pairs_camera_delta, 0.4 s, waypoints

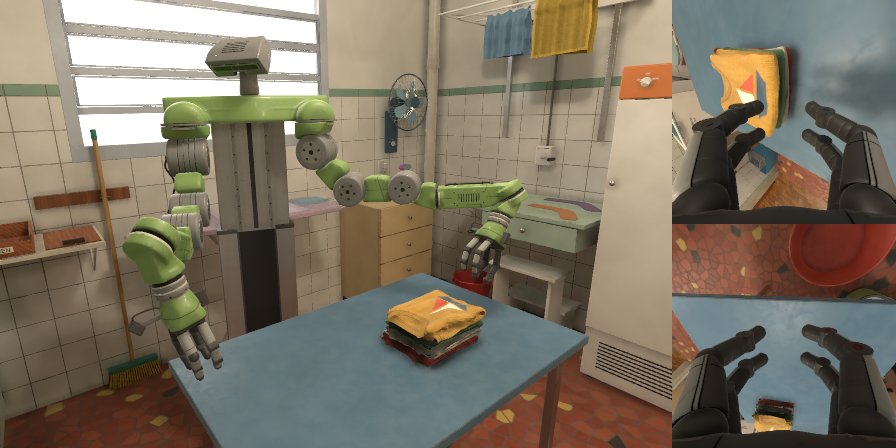R -257 266 798, 27 93 27, -60 -6 80, 40, tips 18 -28 147, 18 28 146, -18 28 147, -18 -28 147. L 398 138 1179, -44 89 -12, 68 42 60, 46, tips 19 31 147, 18 -31 147, -18 -31 147, -18 31 147. Base. Camera 599, -2 -97 -26

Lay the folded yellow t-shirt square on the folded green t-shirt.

R: position x=+0 y=+0 z=+0 grip=+24 thumb thumb_x=+0 thumb_y=-16 thumb_z=+0 index index_x=+0 index_y=+15 index_z=+0 middle middle_x=+0 middle_y=+16 middle_z=+0 ring ring_x=+0 ring_y=-14 ring_z=+0 | L: position x=+1 y=-8 z=+3 rotation rx=+1.4 ry=+0.4 rz=-1.7 grip=+24 thumb thumb_x=+0 thumb_y=+14 thumb_z=+0 index index_x=+0 index_y=-16 index_z=+0 middle middle_x=+0 middle_y=-16 middle_z=+0 ring ring_x=+0 ring_y=+15 ring_z=+0 | base forward=+0 left=+0 turn_left=+0.0
